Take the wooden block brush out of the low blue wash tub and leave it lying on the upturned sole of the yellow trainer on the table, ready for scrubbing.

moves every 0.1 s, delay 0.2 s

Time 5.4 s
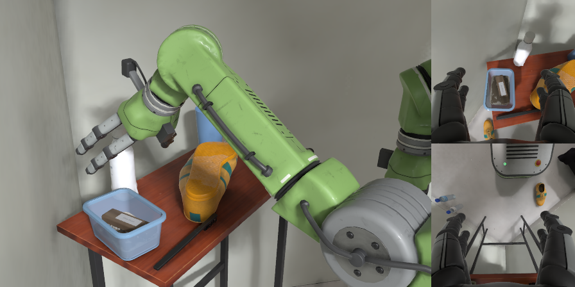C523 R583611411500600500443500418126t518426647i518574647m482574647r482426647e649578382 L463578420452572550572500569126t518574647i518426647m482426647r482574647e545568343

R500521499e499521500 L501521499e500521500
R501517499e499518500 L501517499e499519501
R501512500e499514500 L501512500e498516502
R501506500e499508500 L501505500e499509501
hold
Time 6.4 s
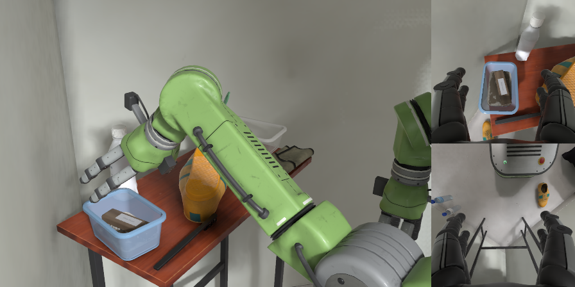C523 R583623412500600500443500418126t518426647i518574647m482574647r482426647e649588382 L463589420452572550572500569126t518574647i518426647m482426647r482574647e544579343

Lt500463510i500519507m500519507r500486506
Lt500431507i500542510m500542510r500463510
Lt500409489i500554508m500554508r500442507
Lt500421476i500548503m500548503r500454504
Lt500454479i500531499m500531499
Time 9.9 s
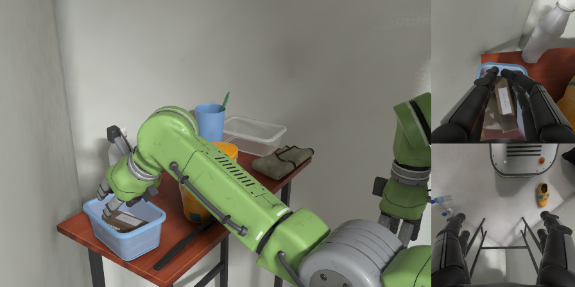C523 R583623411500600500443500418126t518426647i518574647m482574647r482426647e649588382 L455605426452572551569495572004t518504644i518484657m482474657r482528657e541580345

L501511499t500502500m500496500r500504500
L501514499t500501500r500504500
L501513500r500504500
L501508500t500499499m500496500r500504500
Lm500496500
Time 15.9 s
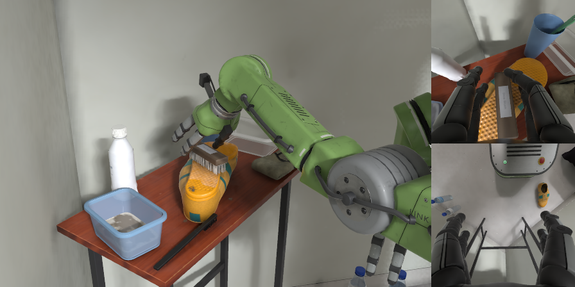C523 R583623412500600500443500418126t518426647i518574647m482574647r482426647e649588382 L493593470465572561587500550082t518537654i518439653m482446654r482556654e553565367

Lt500515495i500492496
Li500496498m500494497
Lt500504499
hold
L501497498i500501500
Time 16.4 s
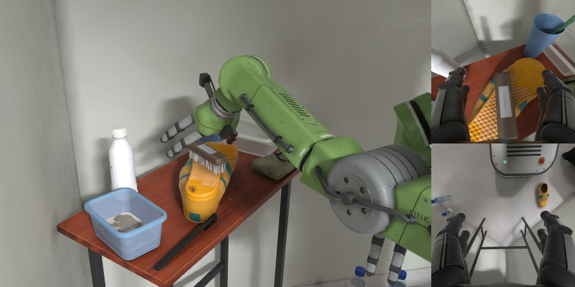C523 R583623412500600500443500418126t518426647i518574647m482574647r482426647e649588382 L493593470465572561587500550126t518576646i518424647m482427647r482574647e553565367

L501490496t500499500
L503482494t500499500
L506473489
L509468484i500501499
L512469479
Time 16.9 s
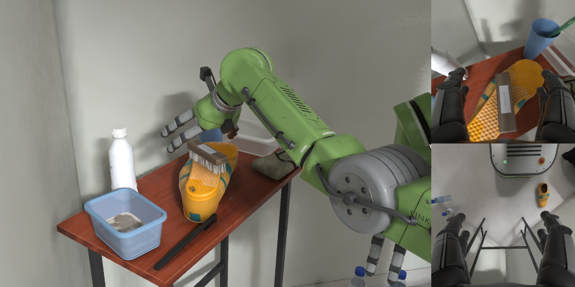C523 R583623412500600500443500418126t518426647i518574647m482574647r482426647e649588382 L494587468465571561587500550126t518575646i518425647m482426646r482574647e553565366

L513473476
L511480479i500499500
L508486486
L504494493
hold
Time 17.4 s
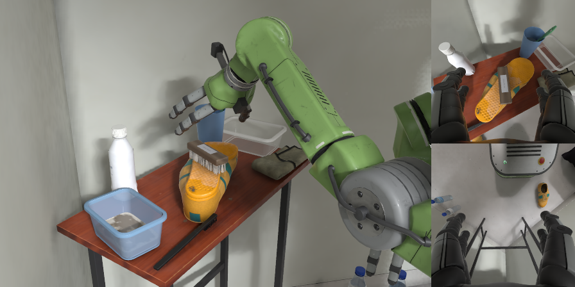C523 R583623411500600500443500418126t518426647i518574647m482574647r482426647e649588382 L499575459465571561587500550126t518575646i518426647m482426646r482574647e555567362

hold
hold
hold
hold
hold
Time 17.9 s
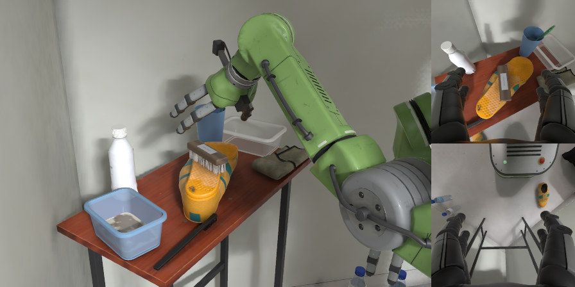C523 R583623412500600500443500418126t518426647i518574647m482574647r482426647e649588382 L499575458465571561587500550126t518575646i518426647m482426646r482574647e555567362

hold
hold
hold
hold
hold
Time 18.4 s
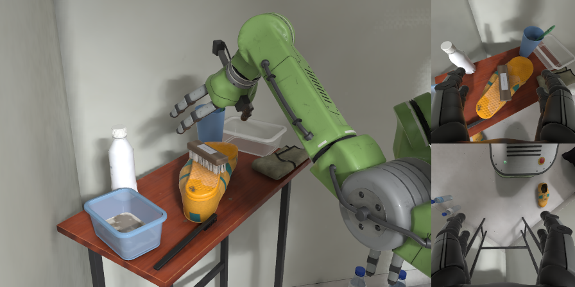C523 R583623412500600500443500418126t518426647i518574647m482574647r482426647e649588382 L499575458465572561587500550126t518575646i518426647m482426646r482574647e555567362

hold
hold
hold
hold
hold
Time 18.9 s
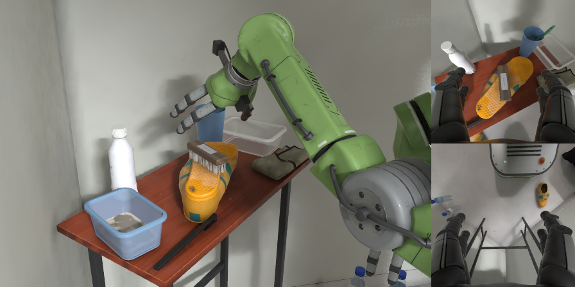C523 R583623412500600500443500418126t518426647i518574647m482574647r482426647e649588382 L499575458465572561587500550126t518575646i518426647m482426646r482574647e555567362

done
